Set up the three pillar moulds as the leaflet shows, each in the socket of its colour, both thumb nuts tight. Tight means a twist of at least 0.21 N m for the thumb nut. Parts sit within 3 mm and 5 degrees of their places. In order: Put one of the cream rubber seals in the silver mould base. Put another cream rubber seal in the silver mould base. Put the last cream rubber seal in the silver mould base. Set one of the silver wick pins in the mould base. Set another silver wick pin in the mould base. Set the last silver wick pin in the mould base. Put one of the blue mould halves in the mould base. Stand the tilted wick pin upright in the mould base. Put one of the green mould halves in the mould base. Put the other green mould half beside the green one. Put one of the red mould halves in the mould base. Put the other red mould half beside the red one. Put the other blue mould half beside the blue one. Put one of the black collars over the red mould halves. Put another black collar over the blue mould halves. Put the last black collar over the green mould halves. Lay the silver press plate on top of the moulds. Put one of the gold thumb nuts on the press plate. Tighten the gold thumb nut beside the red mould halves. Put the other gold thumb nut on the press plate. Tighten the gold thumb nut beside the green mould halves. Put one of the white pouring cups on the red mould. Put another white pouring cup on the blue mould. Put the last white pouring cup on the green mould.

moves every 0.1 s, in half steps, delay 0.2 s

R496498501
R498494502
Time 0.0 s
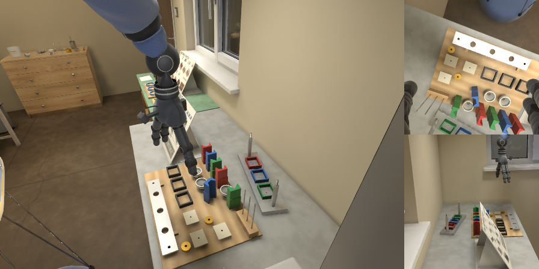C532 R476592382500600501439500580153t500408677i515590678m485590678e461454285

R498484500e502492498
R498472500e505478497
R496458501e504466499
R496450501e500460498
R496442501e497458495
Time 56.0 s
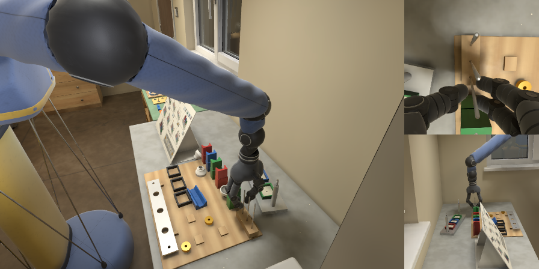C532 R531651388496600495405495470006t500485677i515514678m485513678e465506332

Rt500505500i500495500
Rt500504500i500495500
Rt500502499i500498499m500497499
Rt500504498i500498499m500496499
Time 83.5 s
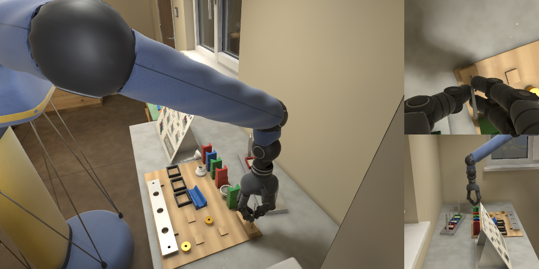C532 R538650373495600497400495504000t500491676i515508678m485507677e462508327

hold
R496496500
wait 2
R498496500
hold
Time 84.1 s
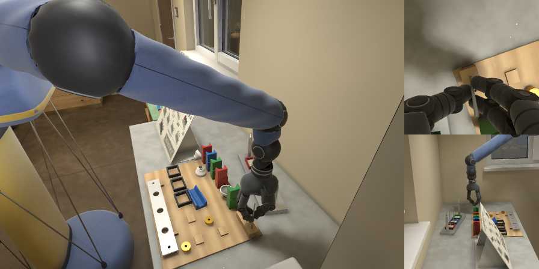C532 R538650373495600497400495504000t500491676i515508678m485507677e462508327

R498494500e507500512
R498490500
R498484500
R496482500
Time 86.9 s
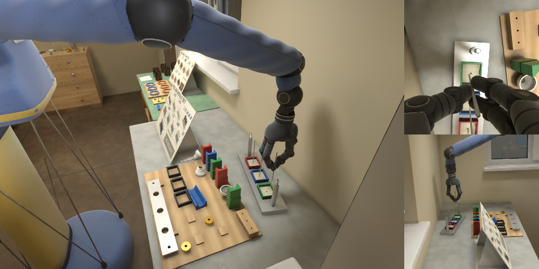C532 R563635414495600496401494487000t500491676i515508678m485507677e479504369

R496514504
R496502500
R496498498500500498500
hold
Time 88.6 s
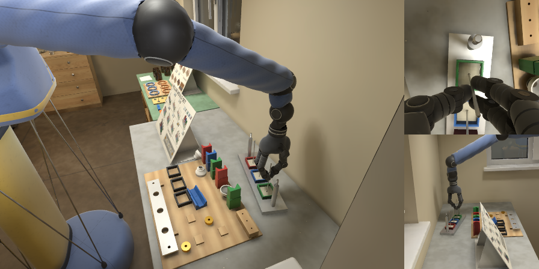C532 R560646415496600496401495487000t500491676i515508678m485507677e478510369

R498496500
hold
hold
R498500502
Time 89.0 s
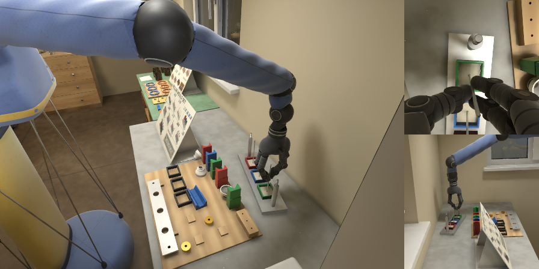C532 R560646415496600496401495487000t500491676i515508678m485507677e478510369

R498504502
R498508502
R498510502
R498510502
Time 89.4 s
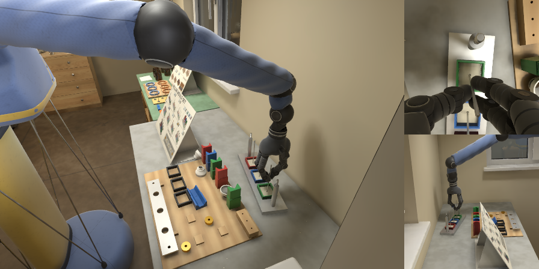C532 R560648416496600496401495487000t500491676i515508678m485507677e479511370

R498510500
R498506500i500498500
R498502500
Ri500498499
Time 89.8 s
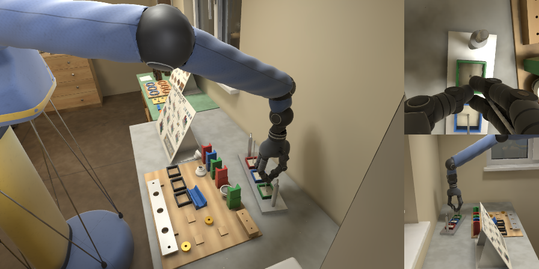C532 R560651416495600496401495487000t500492676i515506677m485507677e479513371

Ri500498499
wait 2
Rt500501500i500500499m500501500
Rt500496500i500505500m500505500
Rt500490501i500511501m500510501
Rt500489501i500512501m500511501
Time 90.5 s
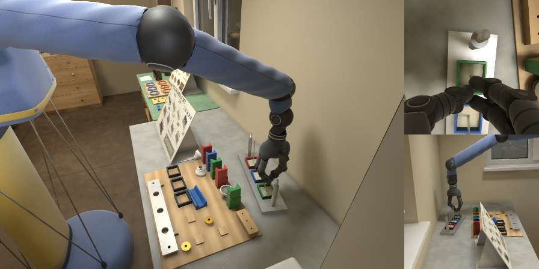C532 R560651416496600496401495487000t500492676i515506677m485507677e479513371

hold
hold
Rm500501500
hold
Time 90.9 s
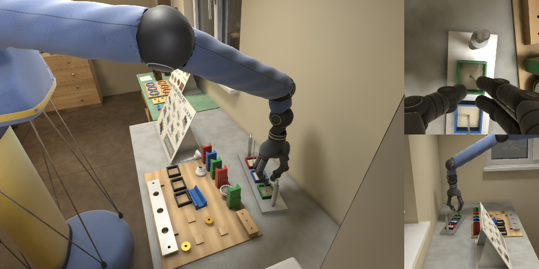C532 R560651416496600496401495487015t500481677i515517678m485518678e479513371

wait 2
R496488502
R496474502
R494452502t500492500i500508500m500508500
R490430505t500483500i500517500m500516500
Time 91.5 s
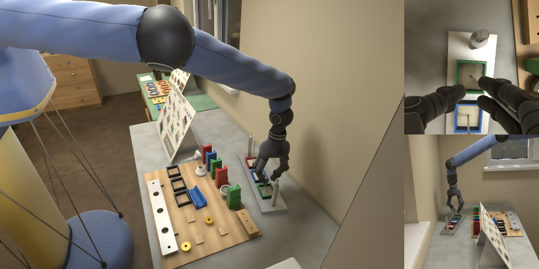C532 R560648416496600496401495487017t500480677i515519678m485519678e479512370

R479414513500498500500t500483500i500517500m500517500
R464410526502496500500
R441424542502494500500
R420446557502492500500
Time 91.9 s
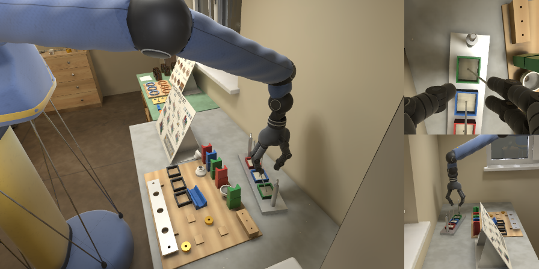C532 R557633418497600496401496485050t500463677i515535678m485535678e477502363

R402472568502490500500
R395490575502490500500
R391504579502488500500
R391514579502488502500e503502514
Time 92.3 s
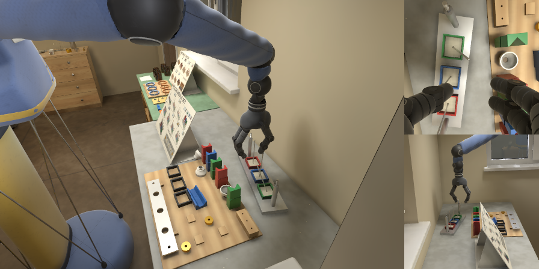C532 R538626431499600497402498479053t500462677i515537678m485537678e475498356

R393520577504488502500e505506516
R395526575504490500500e507514518
R406534564502490500500
R423538553502492500500
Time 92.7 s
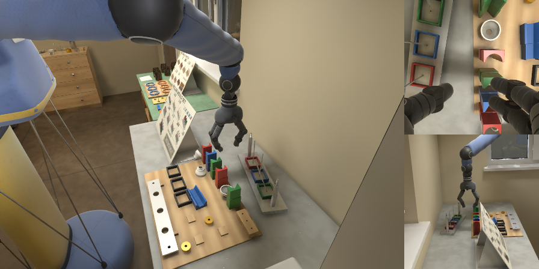C532 R516630447500600499404500471053t500462677i515537678m485537678e476499358

R448534535
R469530520502498502500
R487518509
R492508503
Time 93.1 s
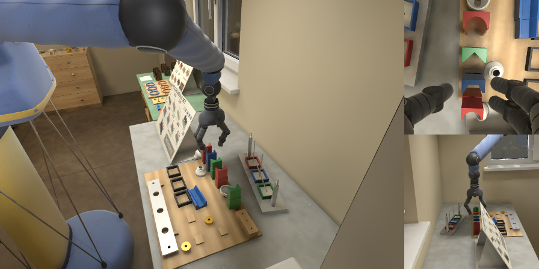C532 R505639455500600500406500467053t500462677i515537678m485537678e477504362

hold
hold
R498506502500498500500
R498518502
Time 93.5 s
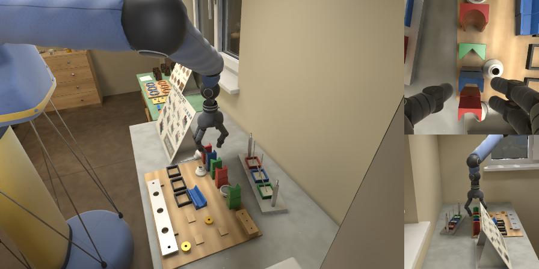C532 R504639455500600500406500467053t500462677i515537678m485537678e477504363

R498528502500498500500
R500532502
R498530500
R496526500500498498500
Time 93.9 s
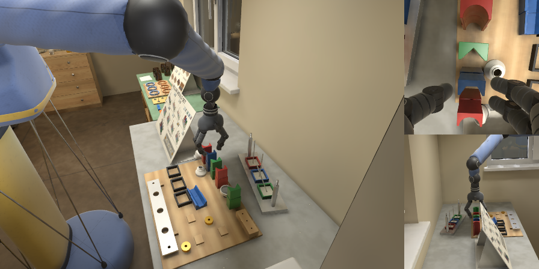C532 R505645456500600500406499465053t500462677i515537678m485537678e477508364

R498516500
R498510500
hold
hold
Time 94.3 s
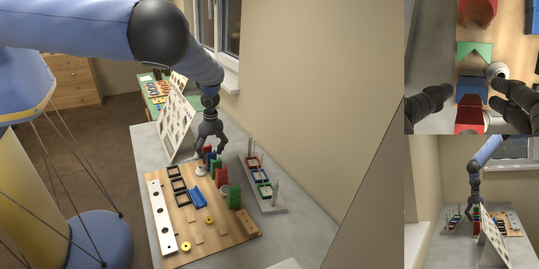C532 R505650455500600500406500465053t500462677i515537678m485537678e477511365

Rt500504500i500496500m500495500
Rt500505500i500495500
Rt500505500i500495500m500495500
Rt500505500i500495500m500495500
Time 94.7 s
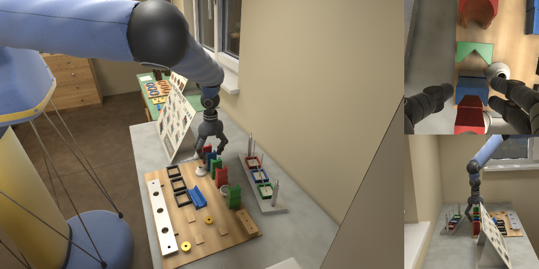C532 R505650455500600500406500465046t500465677i515533678m485533678e477511365

Rt500502500i500498500m500498500
Rt500505499i500496499m500496499
Rt500510497i500493498m500492498
Rt500512496i500491497m500490497
hold
Rt500512497i500490498m500489498
hold
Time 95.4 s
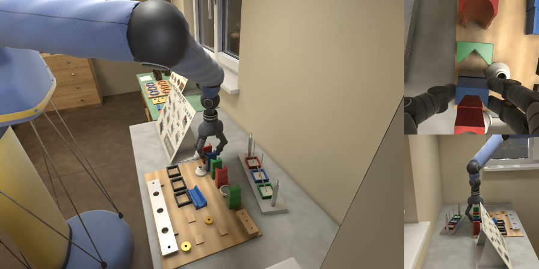C532 R505650455500600500406500465039t500469676i515530678m485530678e477511365

hold
R498482502e500492500
R498466502e500482496
R500438502e499468490
R502416498500502500500i500491498m500491497e499456486
R512392495t500511497i500492498
R523384490500502502500
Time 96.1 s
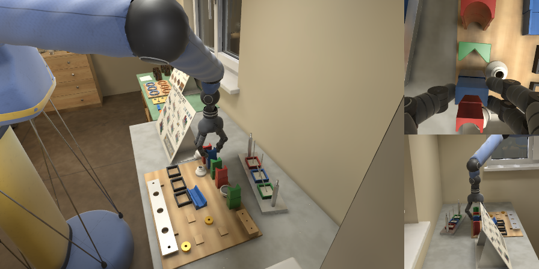C532 R505642455501600500406501465039t500469676i515530678m485530678e477504362

R543388481498506502500
R564400472498508500500
R586420462498510500500e495462492
R601434457500512500500e498468502
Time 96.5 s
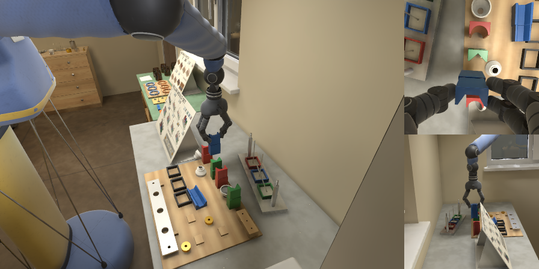C532 R512619452500600500405500468039t500469676i515530678m485530678e475493357

R611446451500514500500e501478508
R613456449498514500500e503484516
R611474449498514498500
R605490453498514498500
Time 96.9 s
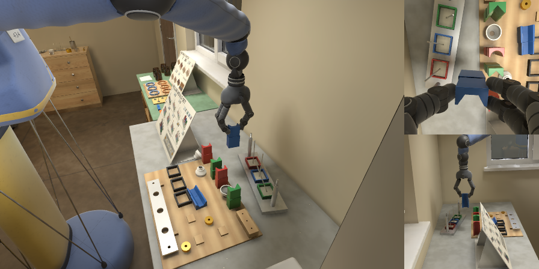C532 R534607442499600501403499476039t500469676i515530678m485530678e475487358

R586520460498512498500
R562548472498508496500
R533576484
R512590493
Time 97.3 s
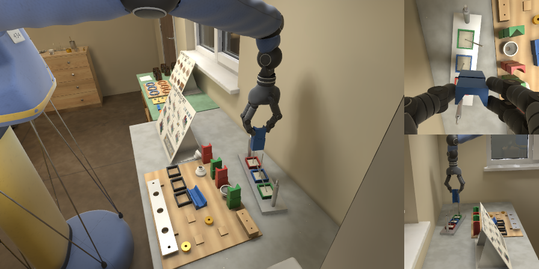C532 R554608433499600500401499485039t500469676i515530678m485530678e477490365

R500590500
R496582504e506552526
R494570504e504544524
R494558506e501540522
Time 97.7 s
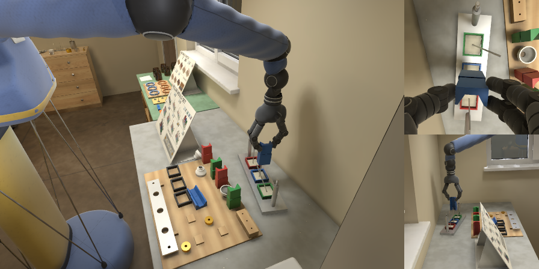C532 R558627432499600500401499486039t500469676i515530678m485530678e479501369

R494540506
R494526504
R496510502
R496500500
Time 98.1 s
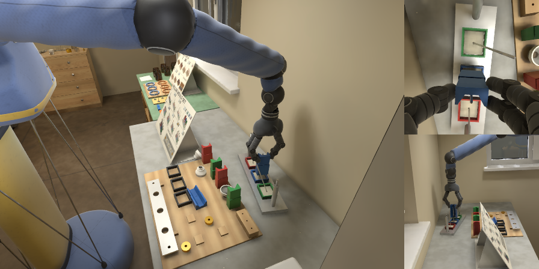C532 R558638433500600499401500486039t500469676i515530678m485530678e479506372

hold
hold
hold
R498498502
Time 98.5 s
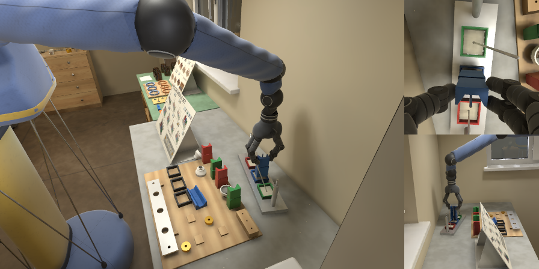C532 R558640433500600500401500486039t500469676i515530678m485530678e479507371

R498502502
R496506502498500500500
R496506500
R496506500
R498506500
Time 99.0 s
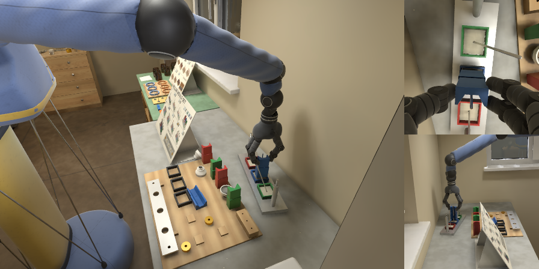C532 R558641433500600499401500486039t500469676i515530678m485530678e479508373

R496508500
R496508500
R498506500
R498502500
